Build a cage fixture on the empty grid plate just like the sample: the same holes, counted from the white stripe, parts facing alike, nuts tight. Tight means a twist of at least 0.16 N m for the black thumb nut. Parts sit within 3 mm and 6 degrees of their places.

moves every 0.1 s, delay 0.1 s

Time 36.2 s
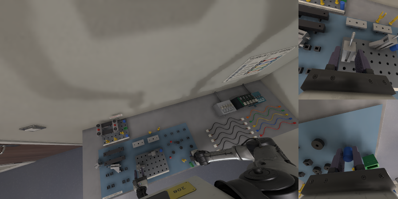C564 R586746234500600500527500404023e627630247 L474730213477554581596500528040e422655162

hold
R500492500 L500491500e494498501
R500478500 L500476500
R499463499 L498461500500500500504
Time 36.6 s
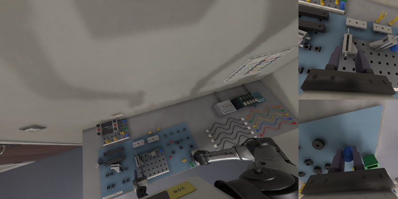C564 R586745234500600500528500404023e627629247 L474729213477554581596500528040e421654162

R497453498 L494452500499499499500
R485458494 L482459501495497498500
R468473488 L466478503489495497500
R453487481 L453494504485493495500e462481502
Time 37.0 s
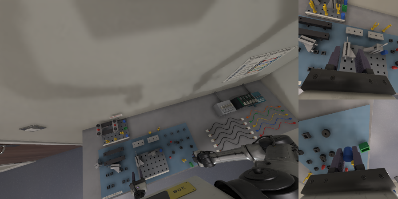C564 R584728233501600500527500404024e634620249 L471712213476557579596499529044e411649158

R448496479 L448502504484491494500e460479506
R449500479 L447505505484491493500
R449501479 L447506505483491493500
R448500479 L446505504483491492500
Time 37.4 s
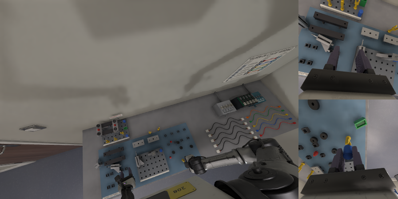C564 R565725225501600500528500404022e627630245 L451711215474575561592499540044e395641159

R449500480e466533489 L448505504484491491500
R450501479e464531489 L448505504484491491500
R450502480e463530487 L448504504484492490500
R458506482e466525486 L448504504485492490500
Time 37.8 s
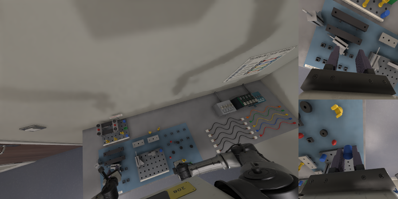C564 R543725217501600500527500404022e613644240 L429714217477590538586500552044e380629164

R469513487 L448505503485491490500
R483520493 L449504504485491489500
R493525497500500501500 L450504504485491488500
R498525499 L455505503487492489500
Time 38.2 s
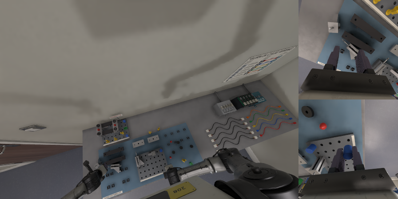C564 R530730211501600500528500404022e601652236 L407715219488598516579500562044e368616170

R500523500 L466508502490494492500
R501516500 L480507501494496495500
R501508500 L491504501
hold
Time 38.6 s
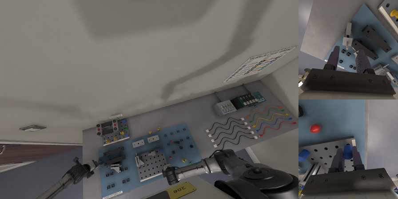C564 R529739211500600500528500404022e597654234 L392718220499600501573500569044e364610174

hold
R500500500
hold
hold
R499498500500500501500 L501512499
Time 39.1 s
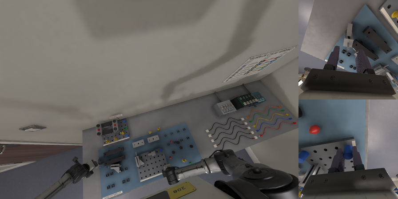C564 R529740211500600500528500404022e597654234 L392718220499600500572500569044e364610175

R499497500500500502500 L501524499500499500500
R500499500 L501531499
R500502500 L500530500
R499504500 L499527500
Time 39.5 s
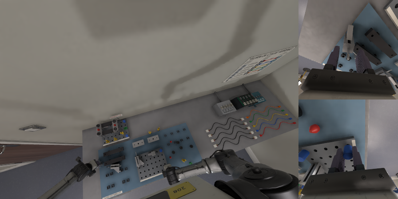C564 R529740211498600500528500404022e598654234 L392728220500600500572500570044e367616176

R500505500 L500523500
R500508500 L500514500
R500510500 L500505500
R500507500
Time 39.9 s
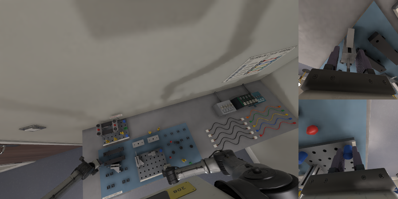C564 R529742211498600500528500404022e597654234 L392736220500600500572500570044e371622178

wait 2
R500502500500500500512 L500500500500500500460
L500500500500500500460
L500500500500500500460
hold
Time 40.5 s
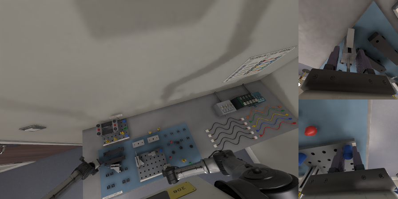C564 R529743211498600500528500404024e596655233 L392736220499600500572500570044e371623178

hold
L500500500500500500464
hold
hold
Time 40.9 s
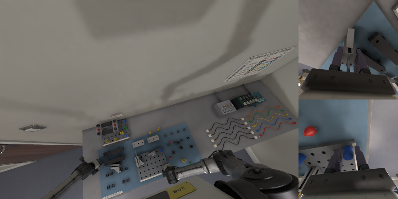C564 R529744211498600500528500404034e596655233 L392736220499600500572500570030e371623178

R502493502500499500492 L500491500
R507481504500498500500 L501476500
R519477508500496500500 L506468502500504500500
R534482514500492499500e530481520 L513473502500509500500
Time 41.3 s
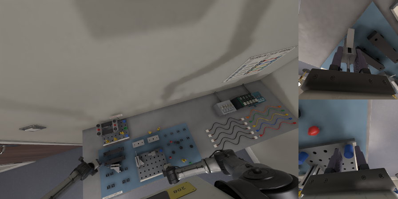C564 R530740212498600500529500404034e598654235 L392731220499600500572500569030e369620177

R546488519500489499500e534476525 L520483503500515499500
R549490521500488499500e535473524 L523492504500518499500
R549490519500488499500e534471520 L525497503500520500500
R548491519500489499500e532469519 L526499503500520500500
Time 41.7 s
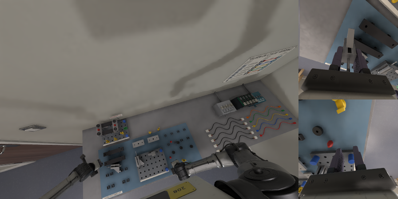C564 R546734218499600500542500409026e612644243 L399723221500600500584500555030e367616177

R542494517500490500500 L527499504500520500500
R532500514500492500500 L526498504500520500500
R519503508500495500500 L526499503500520500500
R508503504 L525499503500520500500
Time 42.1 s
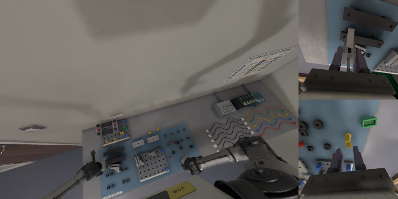C564 R564731225500600500554500416026e623634249 L410723222500600500596500528030e369620180

L526499504500520500500
R500500500 L526499504500520500500
L526498504500519500500
L526498503499520500500
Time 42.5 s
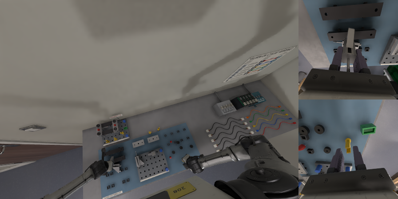C564 R566732226500600500556500417026e623633250 L421723224500600501600500500030e372625184

L526499503499520500500
L526499504500520500500
L526499503500520500500
L526499504500520500500
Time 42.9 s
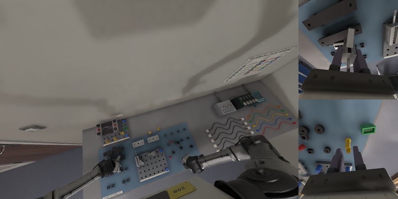C564 R566732226500600500556500417026e624633250 L432722225500600500596500471030e375630189

L526499504500519499500
L526498504500519499500
L526498503500520500500
L526499504500520500500
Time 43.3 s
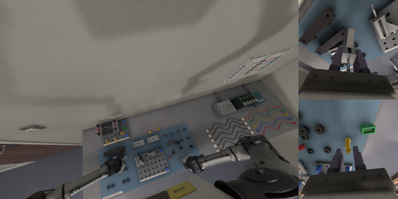C564 R566732226500600500556500417026e623633250 L443722226500600500584500445030e379634195

L526499504500520500500
L526499503500520500500
L526499503500520500500e514507529
L527499504500520500500e514503540
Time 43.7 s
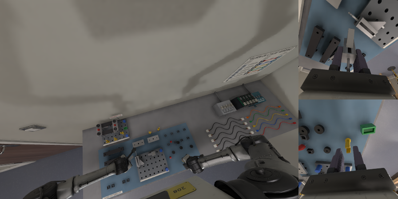C564 R566732226500600500556500417026e623633250 L454721228500600500564500423030e385638203

L525499505500520500500e515499546
L523501503500519500500e518497546
L519505502499517500500e519497542
L516510503499512500500e519500531
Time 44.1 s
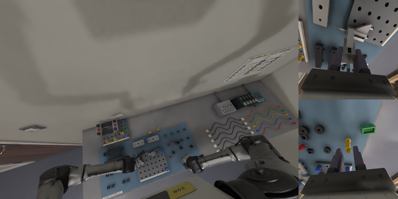C564 R566732226500600500556500417026e624633250 L464721229500600501540501408030e392639220

L511515502500507500500
L506519500
L503521499500501499500
L502520499
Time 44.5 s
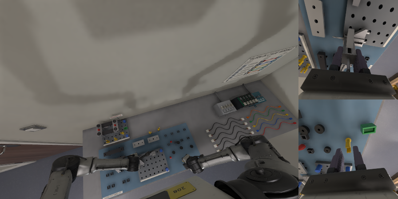C564 R566732226500600500556500417026e624633250 L469725230499600500528500404029e398639229

hold
hold
L499518499
hold
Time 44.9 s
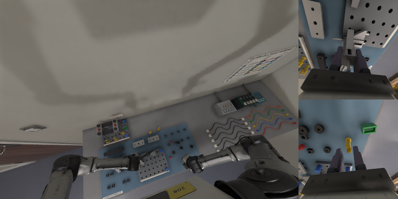C564 R566733226500600500556500417026e623633250 L470725230500600499527499404030e398640229

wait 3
R503498500
hold
hold
R502499499
hold
R502500499 L499519499
R502507500 L498530499500499499500
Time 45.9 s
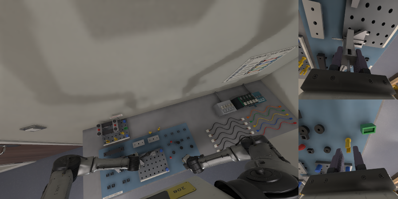C564 R566732226500600500556500417026e624632250 L470725230500600499527499404030e398640229

R502516499 L498542499499498498500
R501496499 L502500500500500500500
R502488500
hold
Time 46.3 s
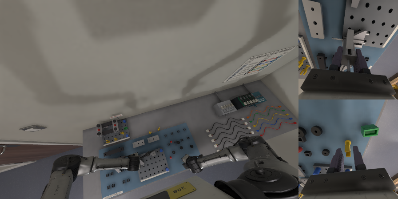C564 R566734226500600500556500417026e623634249 L470725230500600499527499404030e398639229

hold
hold
L498511499500499499500
L497521499
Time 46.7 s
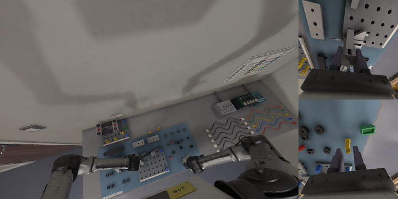C564 R566732226500600500556500417026e624632249 L470725230500600499527499404030e398639229

L496532498500498499500
L502500500500500500500
L503500500500500500500
R502499500
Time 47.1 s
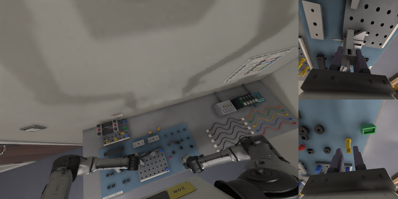C564 R566733226500600500556500417026e624633249 L470726230502600499528498404030e398639229

hold
hold
L499502500
L496512499500499499500
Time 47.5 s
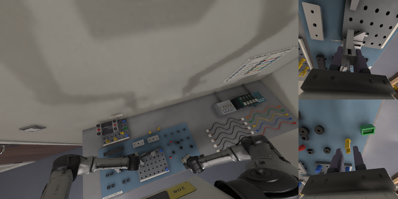C564 R566732226500600500556500417026e624632250 L471725230502600499528498404030e398639229

L494523499
L494526499
R502500500 L502500500500500500500
L502500500500500500500
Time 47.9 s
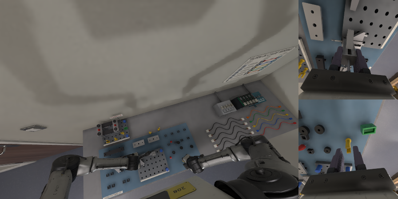C564 R566733226500600500556500417026e624633249 L471726230505600498528497404030e398639229

R500498500
hold
hold
L498506499
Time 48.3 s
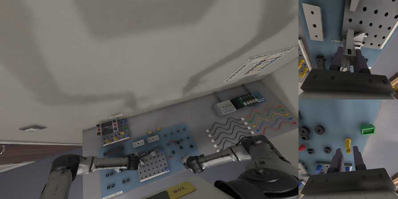C564 R567732226500600500556500417026e624632250 L471725230505600498528497404030e398639230

L496513499500499501500
L495519499
L493525499500499502500
L501500500500500500500
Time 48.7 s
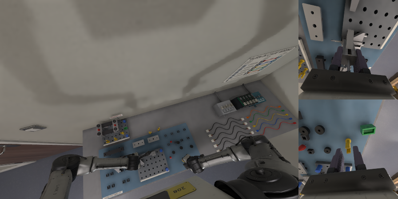C564 R566732226500600500556500417026e624632249 L471726230505600498528497404030e398639229

hold
hold
L501500499500500500500
hold
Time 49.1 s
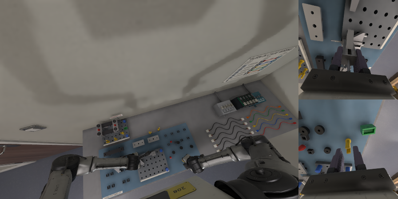C564 R566732226500600500556500417026e624632249 L471725230505600498528497404030e398639229

L501501500
L497510500500500502500
L495521499500499503500
L493525499
